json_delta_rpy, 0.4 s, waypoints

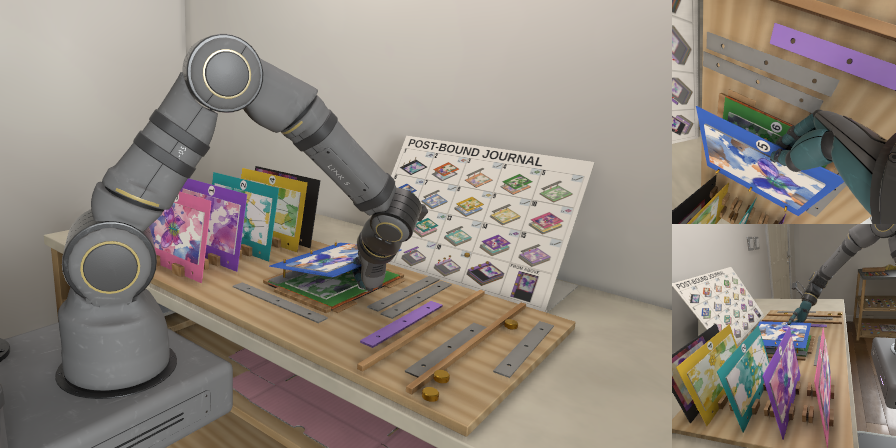R 488 -67 905, 47 86 -19, -3 -20 -98, 0, tips 14 36 104, 18 43 105, 7 44 104. Base. Camera -280 -631 1254, 75 60 -28, 64 -77 5

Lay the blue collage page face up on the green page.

{"arm": {"position": {"x": 0.3, "y": 2.0, "z": -13.5}, "rotation": {"roll": -4.0, "pitch": 0.0, "yaw": 0.0}, "thumb": {"thumb_x": 3.6, "thumb_y": 32.9, "thumb_z": -20.0}, "index": {"index_x": -2.7, "index_y": -23.3, "index_z": -13.7}, "middle": {"middle_x": -2.7, "middle_y": -9.8, "middle_z": -5.6}}}
